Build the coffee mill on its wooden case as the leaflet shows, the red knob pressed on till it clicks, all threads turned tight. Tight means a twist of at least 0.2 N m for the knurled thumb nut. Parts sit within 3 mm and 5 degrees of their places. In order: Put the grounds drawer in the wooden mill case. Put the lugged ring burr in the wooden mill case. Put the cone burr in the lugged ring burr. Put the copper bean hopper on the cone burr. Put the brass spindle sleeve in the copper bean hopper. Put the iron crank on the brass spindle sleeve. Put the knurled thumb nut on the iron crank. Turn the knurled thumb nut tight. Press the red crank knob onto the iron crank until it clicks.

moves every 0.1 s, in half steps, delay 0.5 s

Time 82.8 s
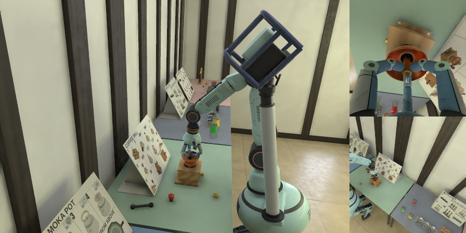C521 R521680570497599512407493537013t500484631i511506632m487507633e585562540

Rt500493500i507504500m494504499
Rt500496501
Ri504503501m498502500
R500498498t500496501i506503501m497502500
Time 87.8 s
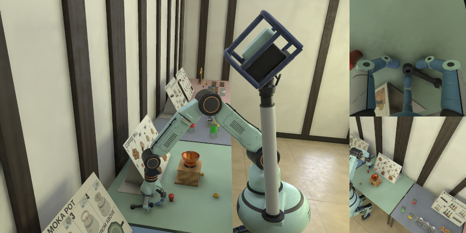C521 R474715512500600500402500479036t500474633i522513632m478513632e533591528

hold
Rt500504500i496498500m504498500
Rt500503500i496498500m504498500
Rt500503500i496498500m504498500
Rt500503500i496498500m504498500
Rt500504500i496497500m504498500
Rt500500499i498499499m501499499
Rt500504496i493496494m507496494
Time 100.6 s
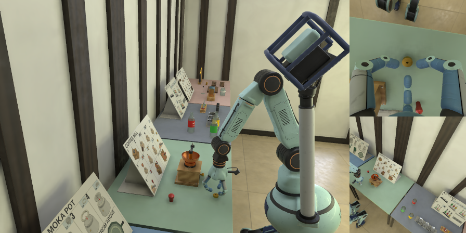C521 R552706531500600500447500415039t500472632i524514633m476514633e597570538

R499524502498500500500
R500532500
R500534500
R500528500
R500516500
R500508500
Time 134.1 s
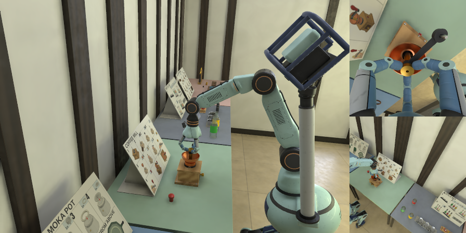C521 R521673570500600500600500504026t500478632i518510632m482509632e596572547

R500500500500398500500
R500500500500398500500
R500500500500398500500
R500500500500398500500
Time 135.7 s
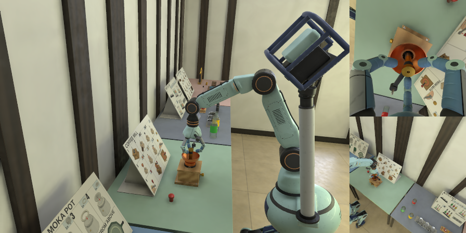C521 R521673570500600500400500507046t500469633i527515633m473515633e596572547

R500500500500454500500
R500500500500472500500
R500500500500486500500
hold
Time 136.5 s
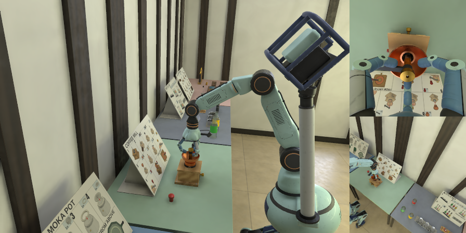C521 R521676570500600500443500418046t500469633i527515633m473515633e595572548

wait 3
R498488500500504500500
R498480499
R498484499500470500500
R498494500500430500500
R500500500500412500500
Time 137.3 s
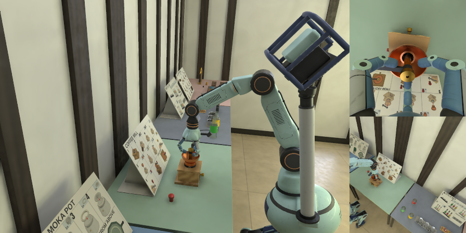C521 R521676570500600500445500417046t500469633i527515633m473515633e595572548

R500502500500410500500
R500500500499408502500
R500500500499406502500
R500500500500408500500
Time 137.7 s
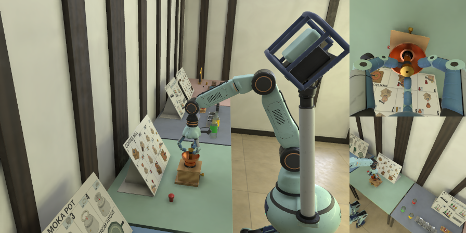C521 R521673570500600500458500409046t500469633i527515633m473515633e595572547

R500500500500408500500
R500500500500408500500
R500500500500416500500
R500500500500448500500
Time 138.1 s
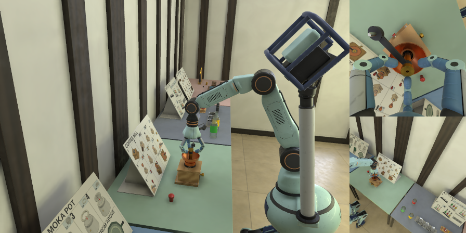C521 R521673570499600499526499403046t500469633i527515633m473515633e596572547

hold
hold
R500500500500500500500
hold
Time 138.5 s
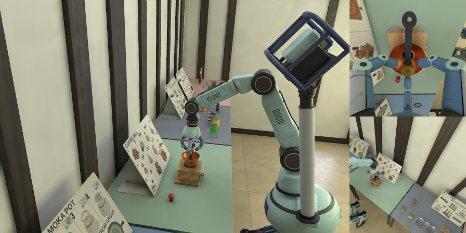C521 R521673570500600499585499447046t500469633i527515633m473515633e595572547

R500500500500508500500
R500500500500544500500
R500500500500582500500
R500500500502602500500
R500500500502606500500
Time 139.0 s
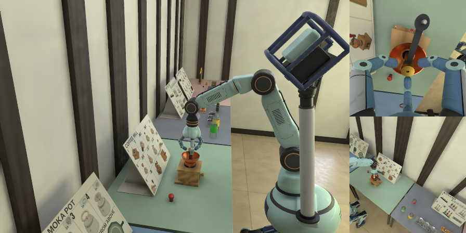C521 R521673570500600499589499455046t500469633i527515633m473515633e595572547

R500500500500606500500
R500500500500604498500
R500500500500606498500
R500500500502606500500
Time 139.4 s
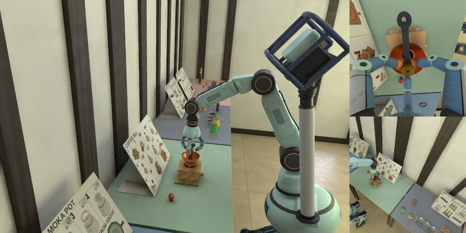C521 R521673570500600499563499423046t500469633i527515633m473515633e595572547

R500500500502604500500
R500500500500604498500
R500500500500606498500
R500502500500592500500
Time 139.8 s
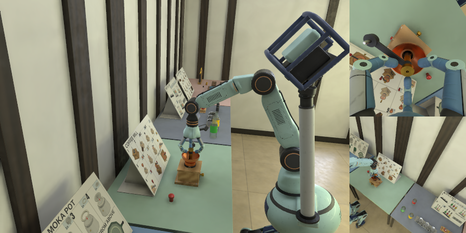C521 R521673570500600499478500402046t500469633i527515633m473515633e595572547

R500510500500520500500
R500518502500444500500
R500516502500422500500
R500506500500432500500
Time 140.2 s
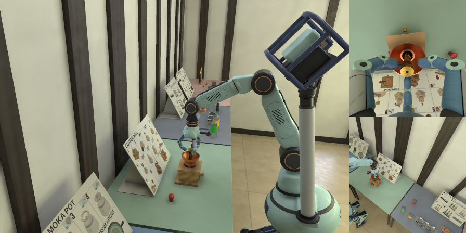C521 R521673570501600500421500438046t500469633i527515633m473515633e595572547

R500500498500454502500
R500498500500472502500
R500500500500486500500
R500500500
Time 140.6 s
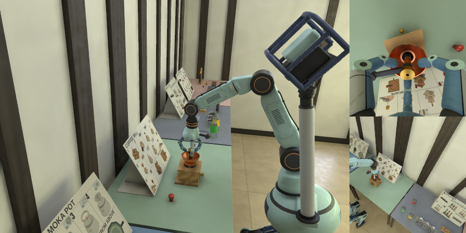C521 R521676570501600500421501438046t500469633i527515633m473515633e594573548

R500500500
hold
hold
hold
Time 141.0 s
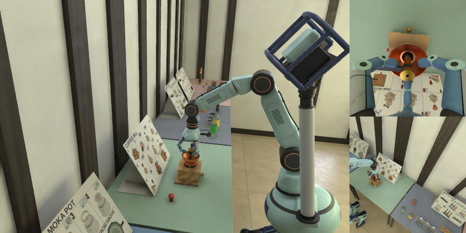C521 R521676570500600500445500417046t500469633i527515633m473515633e594573548

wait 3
R500488500500504500500
R500480500
R500484500500470500500
R500496500498430500500
R500500500498412500500
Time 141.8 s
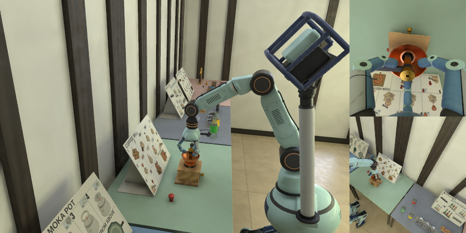C521 R521676570501600500445500417046t500469633i527515633m473515633e594573548

R500500500500408500500
R500500498500408500500
R500500500500408500500
R500500500500408500500
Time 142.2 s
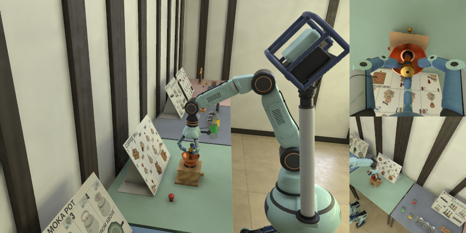C521 R521673570501600500451500413046t500469633i527515633m473515633e595572547

R500500500500408500500
R500500500500408500500
R500500500498414500500
R500500500498446500500
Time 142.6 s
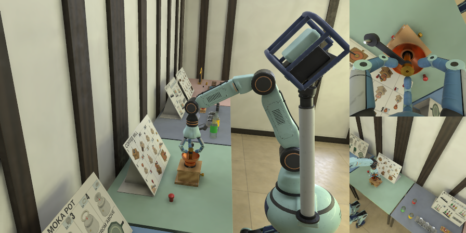C521 R521673570501600500525500403046t500469633i527515633m473515633e595572547

hold
hold
R500500500500500500500
hold
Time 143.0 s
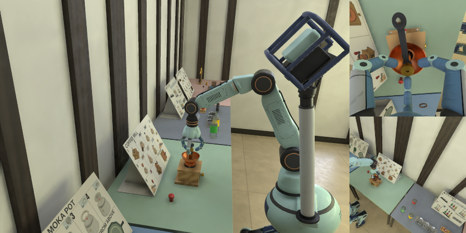C521 R521673570501600500581499442046t500469633i527515633m473515633e595572547

Rt500503500i495498500m504498500
R500500500500502500500
R500500500500504500500t500505500i495498500m504498500
R500500500500506500500t500505500i496497500m504497500
Rt500505500i496497500m504497500
R500500500500504500500i496497500m504498500
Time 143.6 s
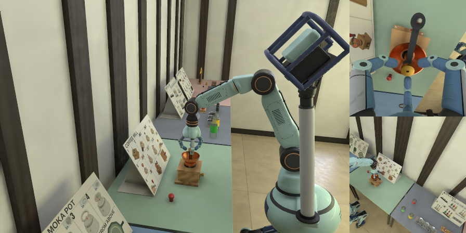C521 R521673570501600500589499455046t500469633i527515633m473515633e595572547

R500500500500506500500t500503500i495497500m505498500
R500500500500508500500t500503500i495498500m505498500
R500500500502514500500t500503500i500500499m504497500
R500500500502546500500t500502498i495497497m504498497
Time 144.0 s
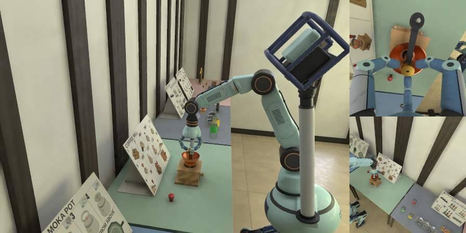C521 R521673570501600500588499453033t500476633i521512633m479512633e595572547

R500502500500580500500t500508495i486492491m512493491
R500500500500596500500t500513491i480489485m517489485
R500500500502600500500t500514491i480489484m518488485
R498498500502600500500t500515490i479489483m520488484
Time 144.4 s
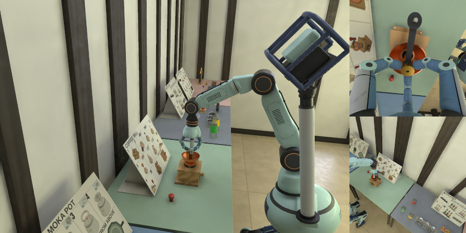C521 R521673570501600500585499448025t500479633i517510633m483510633e595572547

R500498500500600500500t500515490i478489482m520488483
R500498502500600500500
R500498502500600500500
R500498500502602500500
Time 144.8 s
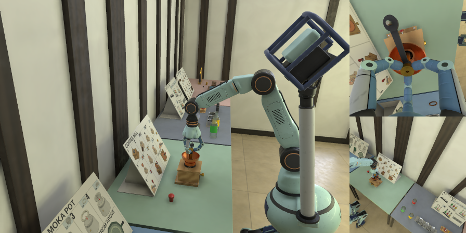C521 R521673570501600500542500409021t500480632i516508632m485509631e595572547

R500498500501598498500
R502498500500598500500
R502498500500600500500
R502498500500602500500
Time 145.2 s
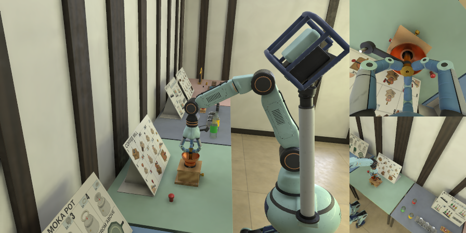C521 R521673570501600500469500405020t500481631i516508631m485509631e595572547

R502498500502600500500
R502498500502600500500
R501498498500600500500
R501498498500600500500
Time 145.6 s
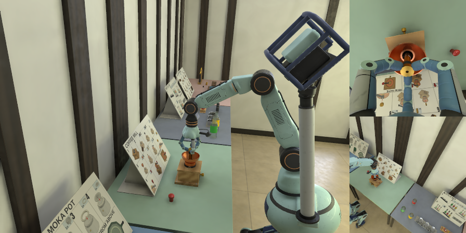C521 R521673570501600500412501452020t500481631i515508631m485509631e595572547

R501498498502596500500
R501498498502582500500
R501498498500566500500
R501498498500560500500
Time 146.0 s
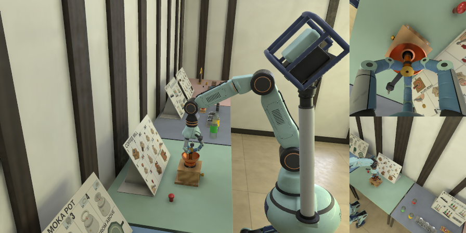C521 R521673570501600500401501515020t500481631i515508631m485509631e595572547

R501498496500558500500
R501496496500556500500m519486483
R499496496502556500500
R499498496502558500500
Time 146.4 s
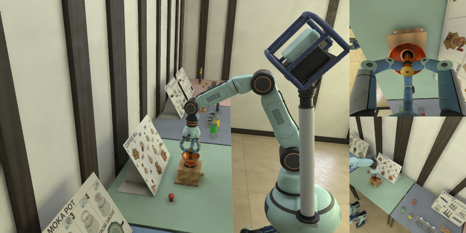C521 R521673570501600500438501579020t500481631i516508631m486510631e595572548

R499498496500558500500
R499496496500558500500
R499498496500554500500i476492482m518484483
R499498496502542500500
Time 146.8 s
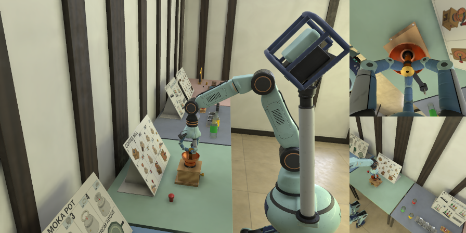C521 R521673570501600499477501597020t500481631i516507631m486510631e595572547

R500496498502528500500
R500498498500520500500m516482483
R500498498500520500500
R498496499500520500500
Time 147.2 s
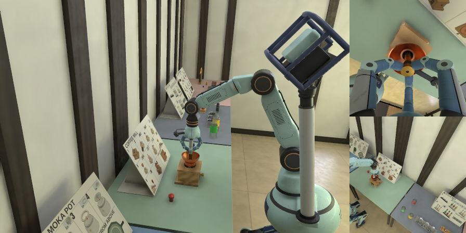C521 R521673570501600499514501599020t500481631i517506631m487511631e595572547

R497498497500520500500t500515489i475494482m516482483
R500500500500498500500
hold
hold
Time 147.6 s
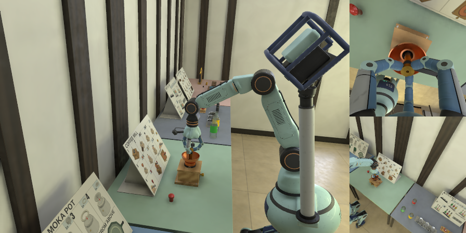C521 R521673570501600500537500593020t500481631i517506631m487511631e595572547

hold
hold
Rt500512492i480495487m515489488
R500498500t500504498i492498497m505494497
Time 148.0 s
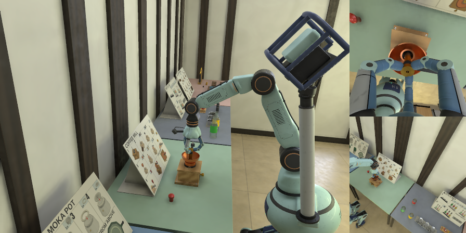C521 R521673570500600499544500590020t500481631i517507631m487511631e595572547

Rt500499500i501500500m499500500
R500498500t500497500i502501500m497501500
Rt500495500i503503499m496501499
R500500500500500500500t500493500i505506500m492502500
Rt500495501m492502501
Rt500498501m495501501
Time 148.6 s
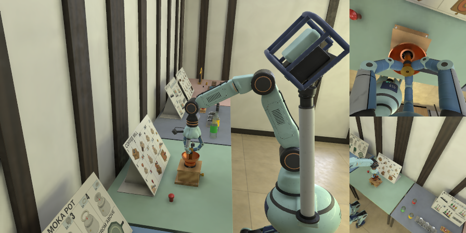C521 R521673570501600499542500591021t500481631i517507632m486511631e595572547

R500498500t500497501i504503501m496502501
R500484500
R500468498t500498500
R495468487
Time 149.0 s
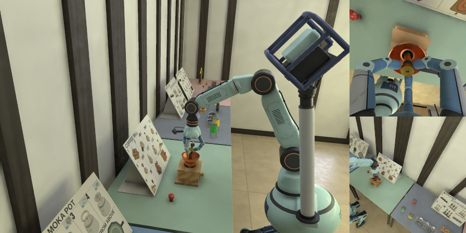C521 R521673570501600500542500591034t500474632i522511632m480513632e595572547

R487476474500498500500m499500500
R475500449500494500500
R462528423500490500500
R452548407500488500500
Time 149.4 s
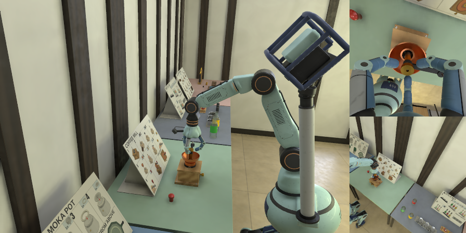C521 R521671570500600500542500591043t500470633i526514633m475515633e597571547

R450556399500488500500
R449562397500486500500
R450566401499484502500
R454568409499486502500
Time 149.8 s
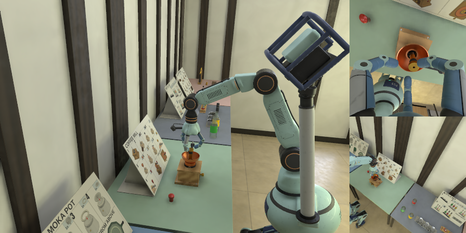C521 R518667564500600500541500591044t500470633i526515633m474515633e596571545

R458568416499488502500
R466562432498490500500
R476554453
R488542476500498502500
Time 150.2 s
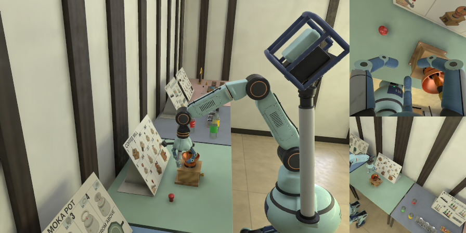C521 R506681540501600500530499595044t500470633i526515633m474515633e581579539

R496530493500498502500
R500516500
hold
hold
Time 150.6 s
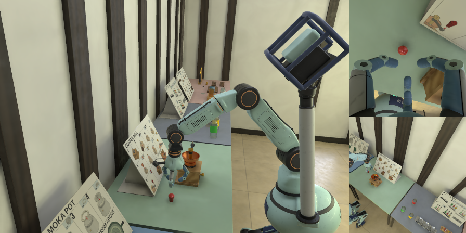C521 R499693525501600500522500597044t500470633i526515633m474515633e573587534

hold
hold
R500518500
R498538500498500500500
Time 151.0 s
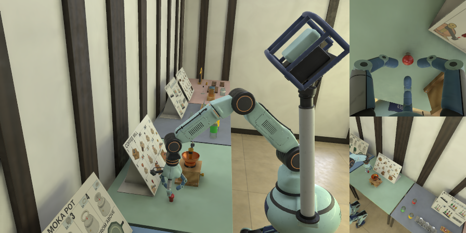C521 R497700522500600500521500598044t500470633i526515633m474515633e569590532

R498554500
R498558500
R500546500
R500528500
R500514500
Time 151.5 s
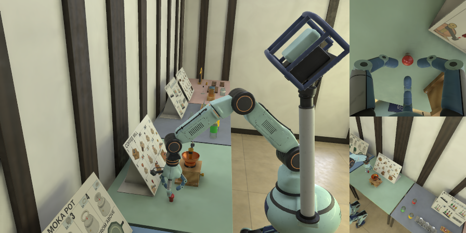C521 R497701522500600500521500598044t500470633i526515633m474515633e568591532

hold
hold
hold
Rt500506500i495498500m505498500
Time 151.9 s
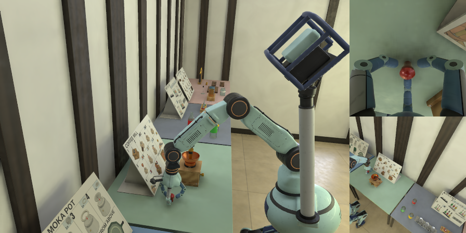C521 R497713522500600499521501598044t500470633i526515633m474515633e564596532

hold
Rt500505500i495497500m505497500
Rt500504500i495497500m504497500
Ri495497500m504497500
Rt500503500i495497500m505497500
